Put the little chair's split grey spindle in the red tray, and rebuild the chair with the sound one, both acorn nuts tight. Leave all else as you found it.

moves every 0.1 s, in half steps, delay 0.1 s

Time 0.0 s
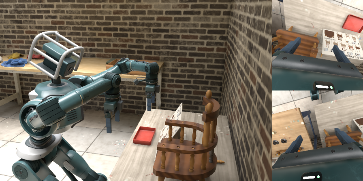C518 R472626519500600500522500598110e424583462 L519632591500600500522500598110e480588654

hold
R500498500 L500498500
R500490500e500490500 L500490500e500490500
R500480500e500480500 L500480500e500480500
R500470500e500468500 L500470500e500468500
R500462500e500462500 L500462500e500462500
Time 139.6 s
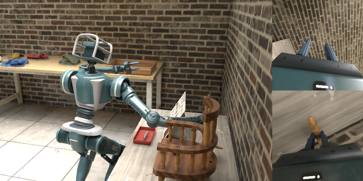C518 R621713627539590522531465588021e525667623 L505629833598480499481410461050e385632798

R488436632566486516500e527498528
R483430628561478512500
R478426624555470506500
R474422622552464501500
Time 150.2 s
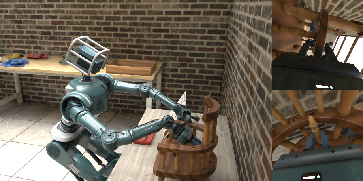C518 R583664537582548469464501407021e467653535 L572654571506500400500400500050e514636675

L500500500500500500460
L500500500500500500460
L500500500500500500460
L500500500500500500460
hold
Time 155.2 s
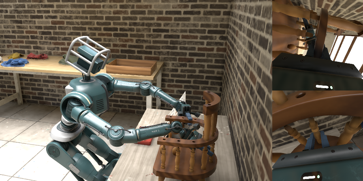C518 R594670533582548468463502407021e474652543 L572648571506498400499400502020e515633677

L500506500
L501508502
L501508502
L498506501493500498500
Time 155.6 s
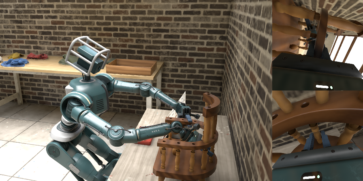C518 R594670533582548468463502407030e474652543 L572650571506498400500400502020e515635677

L498508501
L498506501
L498506501
L498506501496500500500
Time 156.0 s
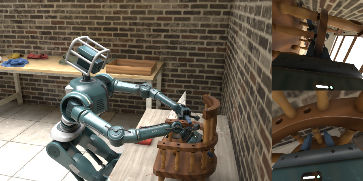C518 R594670533582548469463502407040e474652544 L572653571506498400500400502020e515637676

L501508502498500501500
L501504502500500500500e498492494
Le499490498
hold
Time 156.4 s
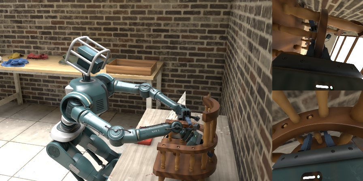C518 R594670533582548468463502407040e474652544 L572654572506500400500400500020e514636676

hold
hold
L500498500
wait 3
L500500500500500500524
hold
hold
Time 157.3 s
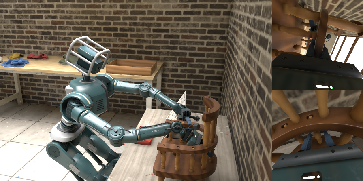C518 R594670533582548468463502407040e474652543 L572654572506501400500400499021e514635675

hold
hold
hold
R494500502 L500500506
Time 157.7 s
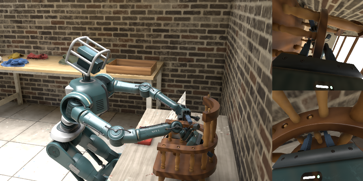C518 R594670533582548468463502407040e474652543 L572654572506500400500400500044e514635675

R484498508 L498502518
R469496514498498501500 L497500536
R452492520 L496500557
R434486519488496507510 L496498568
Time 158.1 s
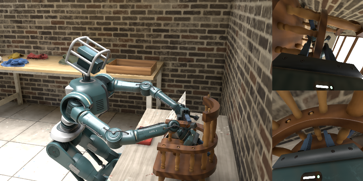C518 R589669535582548469464501407040e472654541 L571654577506500400500400500044e516634680

R420472516464492518500 L495500555
R405466509444486528500 L496500534
R388466504434482536500 L499500513
R374478501434480536500
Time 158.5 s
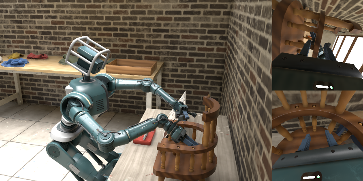C518 R568662538577548459475464410050e459651528 L571654587506500400500400500044e518632694

R368492503444480532500
R368512501458482529500
R369526499468484529500
R371540494478486528500
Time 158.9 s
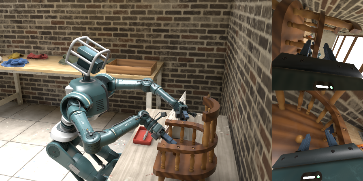C518 R541663539574549453497433425050e443647517 L571654587506500400500400500044e518632693

R372554489490488530500
R377564481499494530500
R380574471506502532500
R389576463512508532500
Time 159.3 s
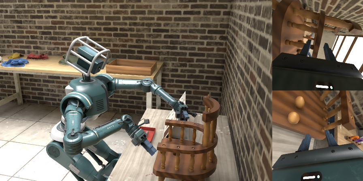C518 R519673536567559455513431429050e427644512 L571654587506500400500400500044e518632693

R403570458516514530500
R423558461514516527500
R449540472512514519500
R470522484507508512500
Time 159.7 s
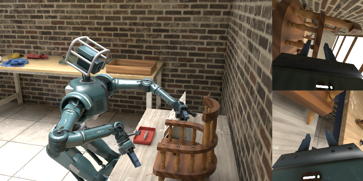C518 R500688527548576456518442420050e410640510 L571654587506500400500400500044e518632693

R486508492
hold
hold
hold
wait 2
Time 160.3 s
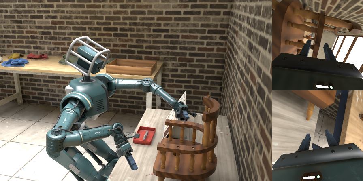C518 R498689526546578456519444420050e409639510 L571654587506500400500400500044e518632693

R502502499
hold
hold
R499500498
hold
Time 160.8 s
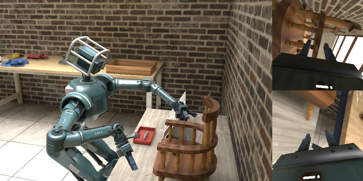C518 R498689526546577456519444420050e409639510 L571654587506500400500400500044e518632693

hold
R500496500 L500496500
R500490500e502490499 L500490500e499484498
R500480500e502480499 L500480500e502474499
R500472500e502470499 L500472500e500468500
